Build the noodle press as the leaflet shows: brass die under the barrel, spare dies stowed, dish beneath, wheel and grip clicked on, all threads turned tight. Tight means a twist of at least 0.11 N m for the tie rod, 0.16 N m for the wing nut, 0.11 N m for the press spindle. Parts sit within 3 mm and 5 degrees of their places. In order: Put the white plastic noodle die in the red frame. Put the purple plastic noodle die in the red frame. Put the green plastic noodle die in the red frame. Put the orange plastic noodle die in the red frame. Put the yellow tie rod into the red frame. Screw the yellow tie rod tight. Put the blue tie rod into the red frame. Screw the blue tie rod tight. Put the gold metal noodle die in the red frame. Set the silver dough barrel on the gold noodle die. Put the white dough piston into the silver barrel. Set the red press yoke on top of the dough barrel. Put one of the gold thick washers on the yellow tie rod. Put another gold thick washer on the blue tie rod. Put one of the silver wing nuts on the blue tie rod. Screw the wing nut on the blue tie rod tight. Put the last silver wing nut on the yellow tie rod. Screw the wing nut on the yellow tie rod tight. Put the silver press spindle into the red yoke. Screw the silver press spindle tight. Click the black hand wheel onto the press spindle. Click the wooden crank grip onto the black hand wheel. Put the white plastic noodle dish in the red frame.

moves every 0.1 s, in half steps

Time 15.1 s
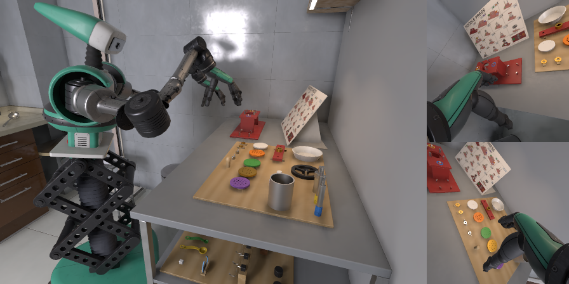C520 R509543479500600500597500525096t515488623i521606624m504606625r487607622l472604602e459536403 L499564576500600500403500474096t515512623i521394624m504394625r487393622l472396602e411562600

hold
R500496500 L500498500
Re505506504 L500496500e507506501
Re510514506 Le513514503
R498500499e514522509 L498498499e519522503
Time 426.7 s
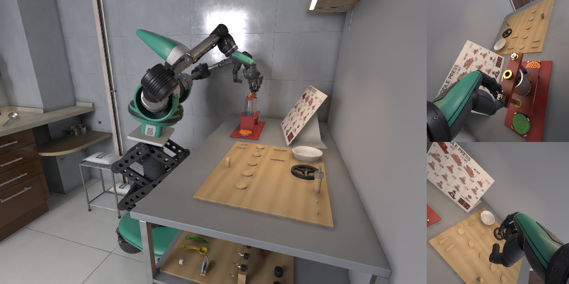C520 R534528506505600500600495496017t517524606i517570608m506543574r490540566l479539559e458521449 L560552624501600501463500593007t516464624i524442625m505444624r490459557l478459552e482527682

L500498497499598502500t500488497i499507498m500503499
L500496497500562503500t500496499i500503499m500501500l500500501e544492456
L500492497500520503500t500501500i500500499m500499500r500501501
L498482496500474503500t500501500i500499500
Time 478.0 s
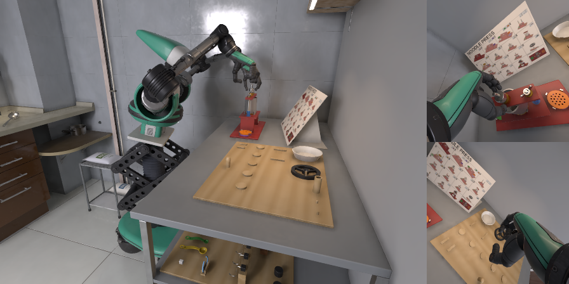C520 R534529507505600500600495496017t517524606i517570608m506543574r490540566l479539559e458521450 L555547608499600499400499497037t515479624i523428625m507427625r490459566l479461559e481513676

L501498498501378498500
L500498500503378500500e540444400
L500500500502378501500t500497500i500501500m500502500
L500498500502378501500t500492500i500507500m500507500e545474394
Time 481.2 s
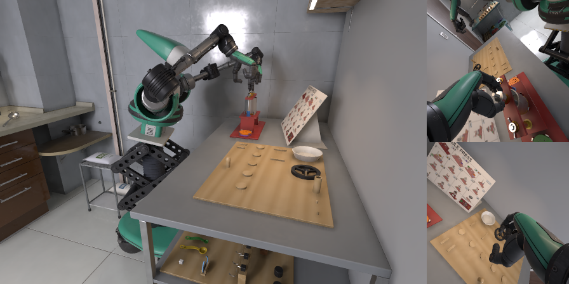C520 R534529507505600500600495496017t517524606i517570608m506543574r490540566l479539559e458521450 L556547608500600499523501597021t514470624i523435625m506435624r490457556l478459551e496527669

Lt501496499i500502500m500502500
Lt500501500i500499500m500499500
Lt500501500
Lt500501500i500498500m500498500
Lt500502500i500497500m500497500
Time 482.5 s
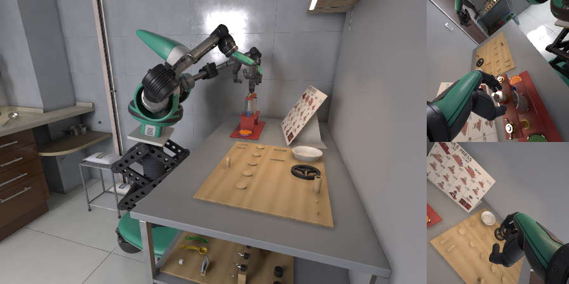C520 R534529507505600500600495496017t517524606i517570608m506543574r490540566l479539559e458521450 L556548608500600501505499600037t515479624i524427626m506427625r490459562l479461557e493526672

L499498502498394499500r500500502l500500502e437488557
L497498500498382499500r500500502
L497496497500380497500r500500502l500500502
L500498497500382497500e465468510
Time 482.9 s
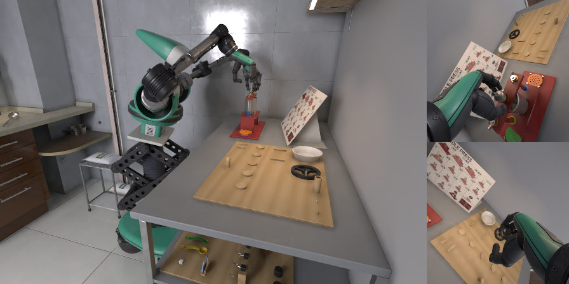C520 R534528507505600500600495496017t517524606i517570608m506543574r490540566l479539559e458521450 L555548608499600501432499574037t515479624i524427626m506427625r490459565l479461559e482523681

L501498498500384497500
L501498498498382499500
L500498500500380497500e516438450
L500498500501378498500r500501501
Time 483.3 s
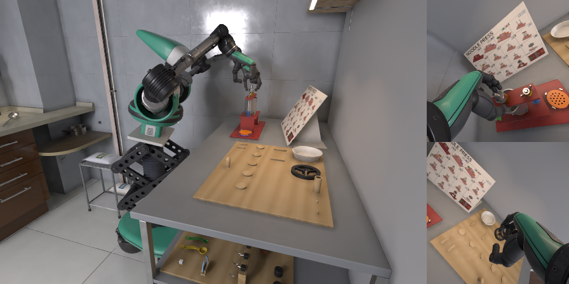C520 R534529507505600500600495496017t517524606i517570608m506543574r490540566l479539559e458521450 L555548608499600499400499499037t515479624i524427626m506427625r490459565l479461560e481513677

L500498500503378500500e535432412
L501500498502378501500
L501498498503378500500t500499500i500504499m500502500e542458394
L500498500503378500500t500493500i500506499m500507500
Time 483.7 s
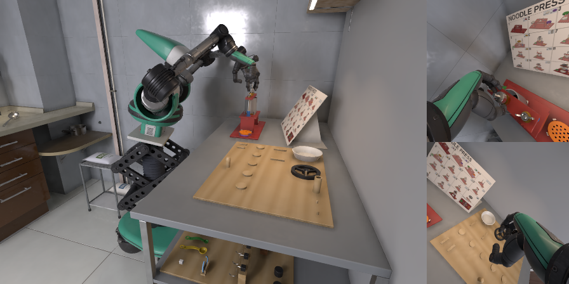C520 R534529507505600500600495496017t517524606i517570608m506543574r490540566l479539559e458521450 L556548608500600499436499424036t515479624i524428626m506428625r490460566l479461560e488502658

L500498500502380501500t500489500m500510500e539482394
L498500499502398501500i500504500m500505500e525484408
L497498500502424501500t500502500i500503500m500504500e514486428
L499498502502456501500i500503501m500500499
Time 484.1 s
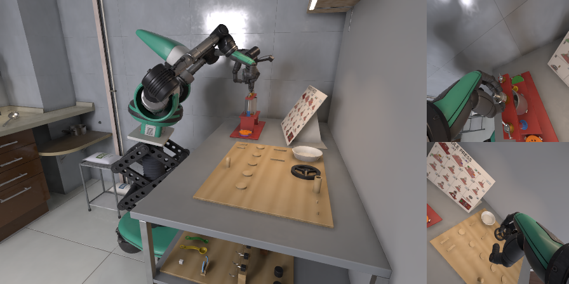C520 R534529507505600500600495496017t517524606i517570608m506543574r490540566l479539559e458521450 L555548608500600500501500400024t514474624i524434625m506435626r490460566l479461560e494499641

L502498501502486501500t502496499i500499500m500501499
L500500500500520500500t502487498i499503499m500505498r500499498l500500498e489492509
L498500499500550500500t502480495i499506497m500508497r500500497l501500497
L499498502500582500500t502480494i499508497m499510496r500500497
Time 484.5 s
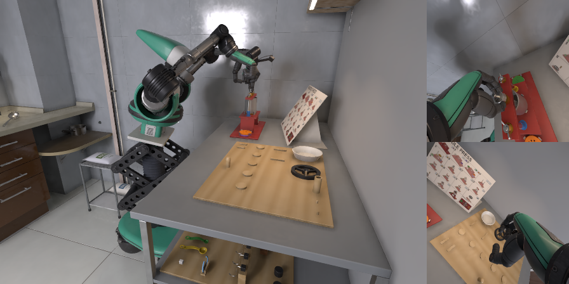C520 R534529507505600500600495496017t517524606i517570608m506543574r490540566l479539559e458521450 L556548608500600500493500400021t516472624i523436625m506436625r490460565l479461558e492498641

L499500502500606500500t500481494i499508498r500500497l501499497
L499500502500616500500t500483495i499507498r500500497
L499500502500620500500t500481494i499507498r500500497l500500498e466540609
L499500502500620500500r500500497l500500498e474566612
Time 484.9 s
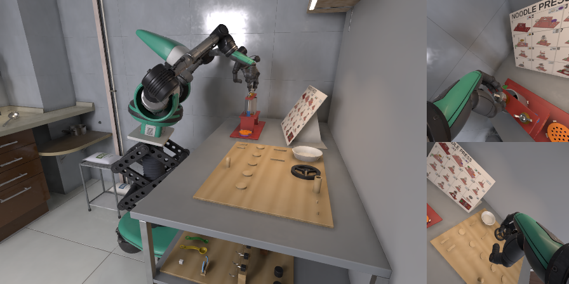C520 R534529507505600500600495496017t517524606i517570608m506543574r490540566l479539559e458521450 L556548608500600500424500435021t516471624i523436625m505436625r490460561l479460555e485501661

L499500502500620500500t499481494l500500498
L497500503500620500500r500499497l500499498
L497500503500622500500
L499500502500622500500e484558547
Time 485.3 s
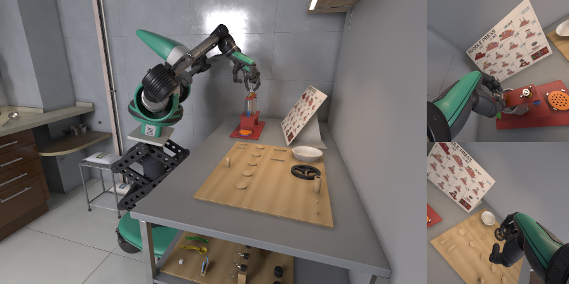C520 R534529507505600500600495496017t517524606i517570608m506543574r490540566l479539559e458521450 L555548608499600501401499516020t516471624i523435625m505436625r491459558l479459552e481516679

L500500503499620502500t498483495i499508498m500511496r499499499l500499499
L500500503499620502500
L500500503499620502500
L500500503499620502500r500499499e551520467
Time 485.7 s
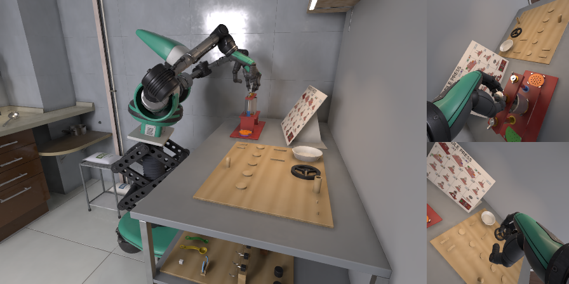C520 R534529507505600500600495496017t517524606i517570608m506543574r490540566l479539559e458521450 L555548608500600502447499585020t516471624i523435625m505435625r490458557l478458552e484525681

L500500503499618502500
L499500502497602503500
L500500500497578503500e549504447
L500500500500544503500
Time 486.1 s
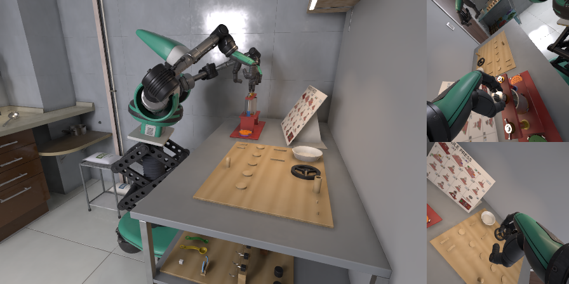C520 R534529507505600500600495496017t517524606i517570608m506543574r490540566l479539559e458521450 L556548608501600500515500599020t515471624i523435625m505435625r490458556l478458551e495527671

L499500502502518501500t498485495i499507498m500510496r500499499l500500499
Lt497486496
Lt497489497i500505499m501509497
Lt499490497i500504499m501507497
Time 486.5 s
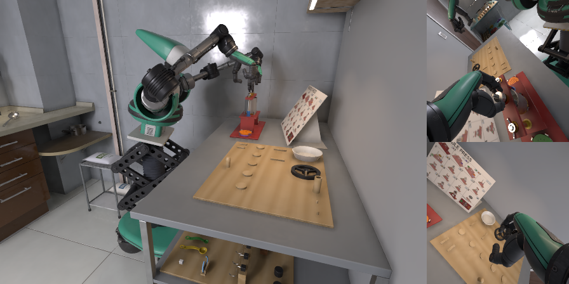C520 R534529507505600500600495496017t517524606i517570608m506543574r490540566l479539559e458521450 L555548608500600500523500597021t514471624i524436625m506435625r490457555l478458550e496526669

Lt500496499i500501500m500503499
Lt501500500i499499500m499500500
Lt501501500i499499500m499499500
Lt500501500i500498500m499499500
L500500500t500502500i500498500m500498500
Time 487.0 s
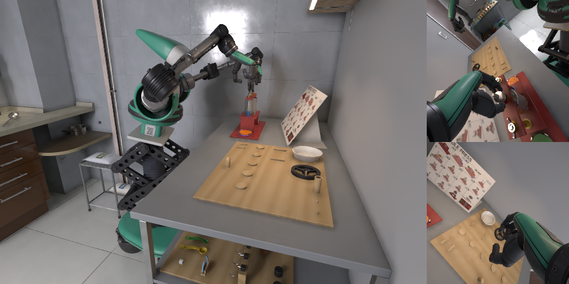C520 R534529507505600500600495496017t517524606i517570608m506543574r490540566l479539559e458521450 L555548608500600500523500597025t514473624i524433625m505433625r490457555l478458550e496526669

Lt500505500i500495500m500496500r500501501l500500501
Lt500506500i500494500m501494500r500503503l501503503
Lt501505500i500496500m501496500r500502506l500501504
Lr500501504l501502504
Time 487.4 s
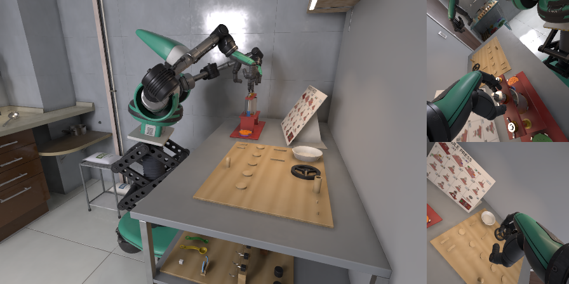C520 R534529507505600500600495496017t517524606i517570608m506543574r490540566l479539559e458521450 L555548608500600500523500597037t515479624i524427625m506427625r490460560l478460554e496526669

L498498499500496500500r500499505l501500505
L500498500500476500500r500500505
L500498500500452500500l500500503
L499500502498420499500e448492553
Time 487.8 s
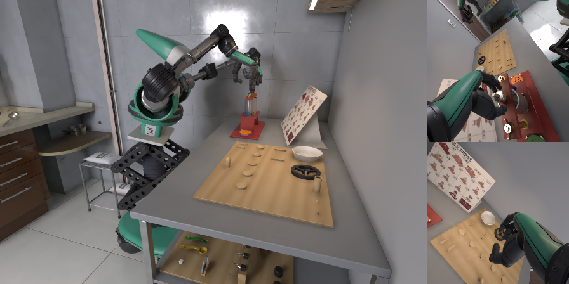C520 R534529507505600500600495496017t517524606i517570608m506543574r490540566l479539559e458521450 L556548608500600501500499600037t515479624i524427625m506427625r490459565l479461559e494527672

L499500502498396499500r500500501l500500501
L496498502498382499500
L498496499498380499500e449476530
L498496499500382497500
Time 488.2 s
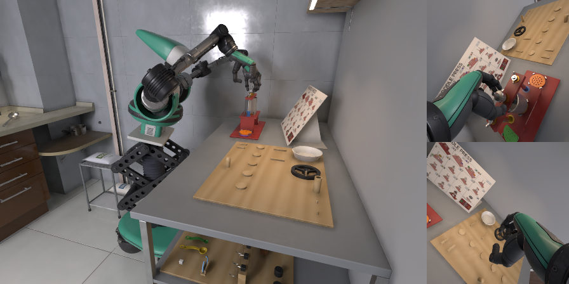C520 R534529507505600500600495496017t517524606i517570608m506543574r490540566l479539559e458521450 L555548608499600500426499568037t515479624i524427625m506427625r490459566l479461559e482523681

L500498497500384497500
L500498497500382497500e499448473
L501498498501380498500
L500498500501378498500e527432431
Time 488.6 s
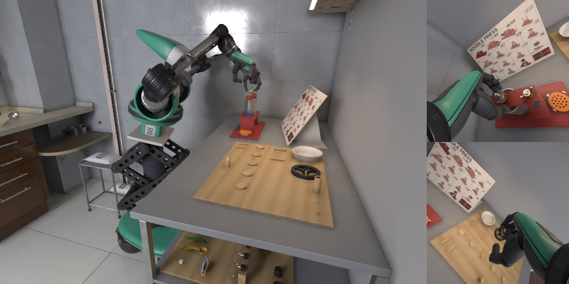C520 R534528507505600500600495496017t517524606i517570608m506543574r490540566l479539559e458521450 L555548608500600499400499491037t515479624i524427625m506427625r490459566l479461559e481514677

L500500500501378498500
L500498500503378500500e540444403
L500498500502378501500t500498500i500501500m500502500
L500498500502378501500t500493500i500506500m500508500e545472394
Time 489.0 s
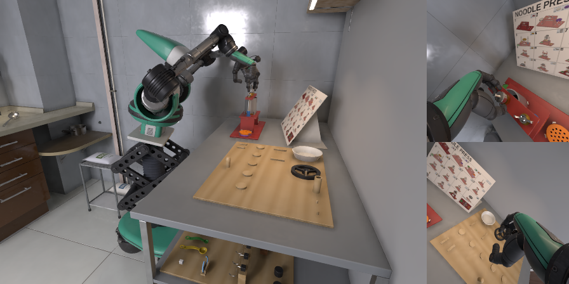C520 R534529507505600500600495496017t517524606i517570608m506543574r490540566l479539559e458521450 L555548608500600499443499418035t515478624i524428625m506428625r490459566l479461559e488503659

L498500499502380501500t500492500i500508500m500508500e536476392
L498498499502398501500t500495499i500502500m500502499e526480404
L498496499502420501500t501490497i500503499m500503498r500500497l500500498e516488425
L500498500502454501500t502483495i499505498m500506497l501500497
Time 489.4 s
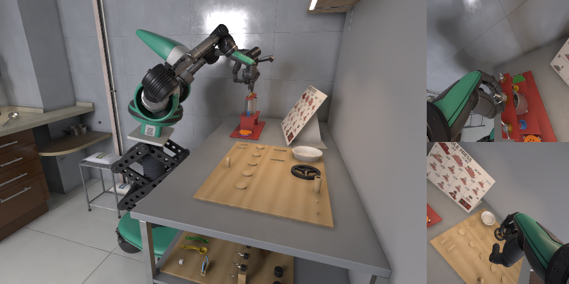C520 R534529507505600500600495496017t517524606i517570608m506543574r490540566l479539559e458521450 L555548608500600500506500400023t514472623i524434625m506435624r490459564l478461558e494499641

Lt502483495i499507498r500500497
L500498503500518500500t503483495i499508498m499507497r500500497l501499498
L499498504500546500500l501500498e480488530
L499498504500578500500t503483495m500507498r500500497l500500498
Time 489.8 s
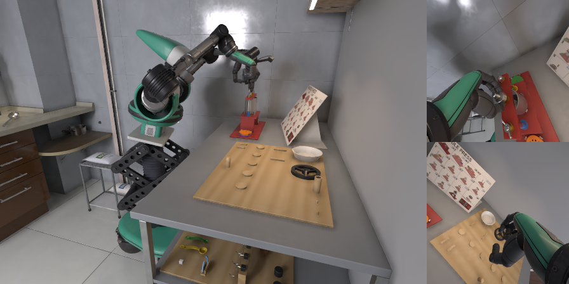C520 R534529507505600500600495496017t517524606i517570608m506543574r490540566l479539559e458521450 L555548608500600500488500401021t514471623i523435624m506436624r490459561l479460555e493498641

L500500503502604501500l500500498
L500500503502618501500r500500497l500500498
L499500502500622500500
L500500500500624500500t502482495r499499498l500499498e473566616
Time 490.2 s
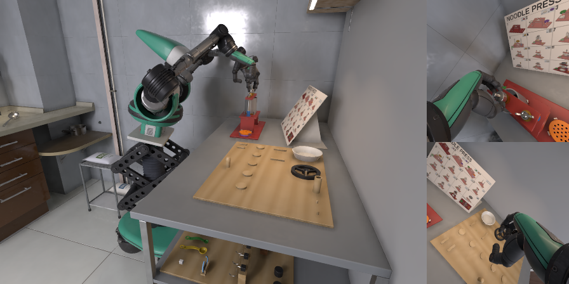C520 R534529507505600500600495496017t517524606i517570608m506543574r490540566l479539559e458521450 L555548608500600500419500441021t515471623i524434625m506436624r491460558l479460553e485501660

L500500500500624500500
L499500502500622500500
L500500500500620500500r500499499l500499499
L500500500500620500500e483560548
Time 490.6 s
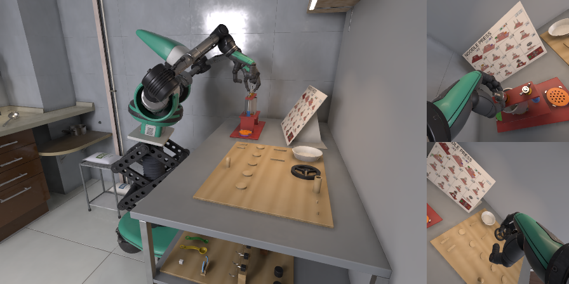C520 R534529507505600500600495496017t517524606i517570608m506543574r490540566l479539559e458521450 L555548608499600501403499523021t515470624i524434625m506435624r490458557l478459551e481516678

L500500500500618500500
L498500499498616499500r500499499
L498502499500618500500e528528492
L498502499500620500500
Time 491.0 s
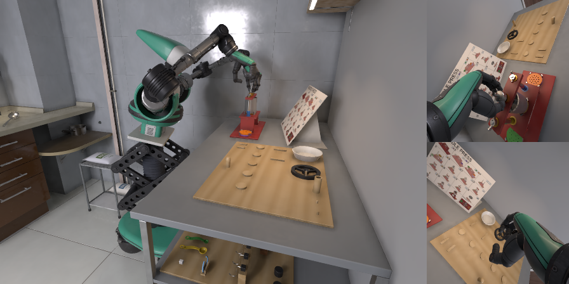C520 R534528507505600500600495496017t517524606i517570608m506543574r490540566l479539559e458521450 L556548608500600501452499588021t515470624i524434625m506435624r490457556l478458551e483524681

L498500499500622500500
L497500500499606502500
L497500500499584502500e551500446
L496500499502550501500
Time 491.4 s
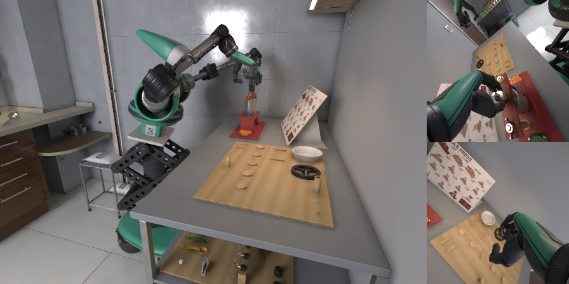C520 R535529507505600500600495496017t517524606i517570608m506543574r490540566l479539559e458521450 L556548608500600499518501598021t514470624i524434625m506435624r490457556l478458551e494527671

L496500499503522500500
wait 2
Lt502485495i499507498
Lt501493498i500503499m500503499
Lt500501500i500499500m500499500
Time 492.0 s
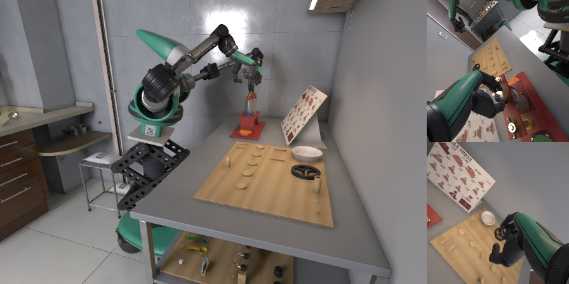C520 R534529507505600500600495496017t517524606i517570608m506543574r490540566l479539559e458521450 L556548608500600500523500597022t514471624i524434625m506435624r490457556l478458551e496526669

hold
Lt500501500i500498500m500498500
Lt501501500i500497500m500498500
Lt501503500i500496500m500496500
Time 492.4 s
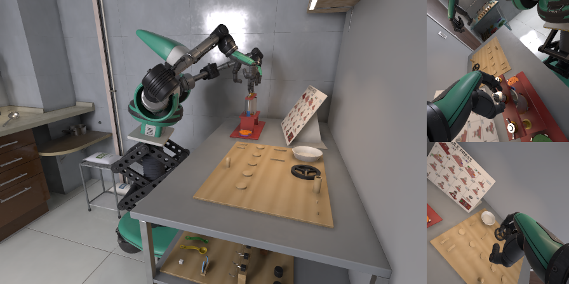C520 R534529507505600500600495496017t517524606i517570608m506543574r490540566l479539559e458521450 L555549608500600500523500597027t514474624i524431625m506432625r490457556l478458551e496526669

Lt501506500i500496500m500495500r500500503l500501504
Lr500501503l500501503
Li500498501r500502507l501502506
Lm500499501r500501504l500501503
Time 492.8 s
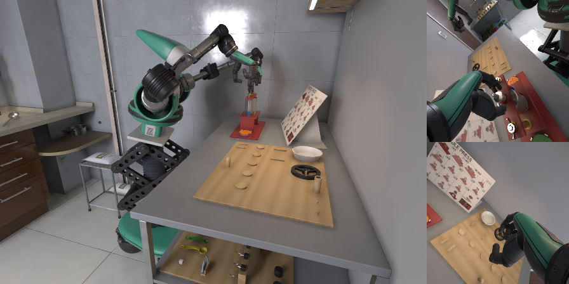C520 R534529507505600500600495496017t517524606i517570608m506543574r490540566l479539559e458521450 L555549608500600500523500597037t515479624i524427625m506428625r490459561l478461556e496526669

L500498500500482500500r500500504l500500503
L500500500500456500500r500500502l500500502
L499500502500424500500r500500502l501501502
L497498503498400499500r500500502l501500501e440490556
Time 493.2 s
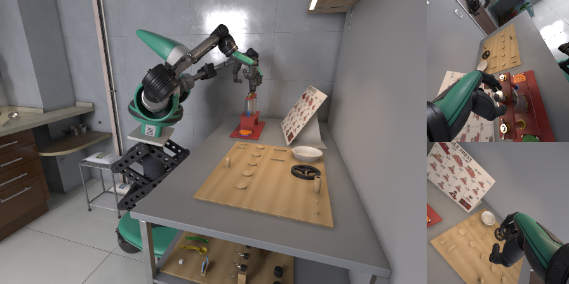C520 R534529507505600500600495496017t517524606i517570608m506543574r490540566l479539559e458521450 L556549608499600501485499599037t515479624i524427626m506427626r490459564l479461559e491527674

L497498500500386497500l501500501
L498498499500384497500r500501501l500500501
L498498499498384499500e460470516
L500498497498384499500
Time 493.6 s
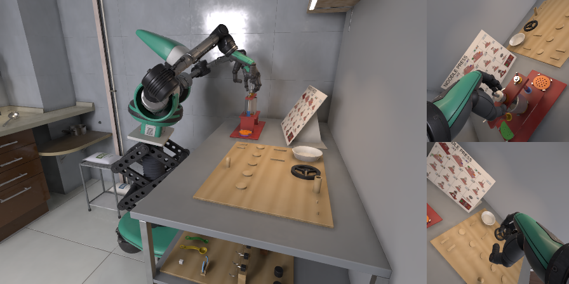C520 R534529507505600500600495496017t517524606i517570608m506543574r490540566l479539559e458521450 L555549608499600500417499556037t515479624i524427626m506427626r490460566l479461560e481522682

L500498497500384497500
L500500497500382497500e511444459
L500498500501380498500
L500498500503378500500e534434419
